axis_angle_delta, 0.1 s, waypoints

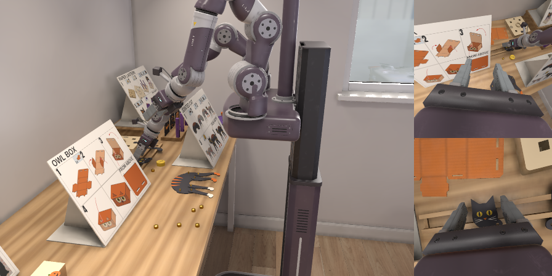R 567 -156 836, 50 1 -86, 1 -100 -1, 76. L 371 170 1132, 67 -34 -66, -46 -89 0, 50. Base. Camera -25 1334 1478, 17 -93 -33, -98 -18 0

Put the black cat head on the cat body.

right position: 0.0 0.1 -0.4; rotation: -0.84 -0.20 0.51 0.5; gripper: 6.6
left position: -0.1 0.0 0.0; rotation: 0.21 0.95 -0.23 0.6
base: 0.0 0.0 0.0
